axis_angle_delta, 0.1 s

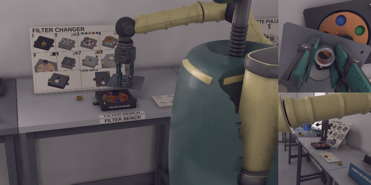R 649 -6 97, 0 -1 -100, 65 76 0, 29. Base. Camera -641 756 717, 76 -50 -41, -53 -85 4

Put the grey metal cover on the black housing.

position: -1.4 2.2 0.1; rotation: 0.00 0.00 1.00 17.5; gripper: 1.5
base: 0.0 0.0 0.0
